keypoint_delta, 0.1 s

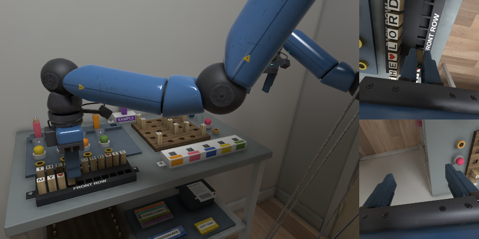R 310 227 907, -13 98 12, -87 -6 -50, 94. L -233 345 488, 0 100 0, 49 0 -87, 14. Base. Camera 1255, 2 38 93, 100 -6 0

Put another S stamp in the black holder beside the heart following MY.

L500505500493501512506501488 B500500500
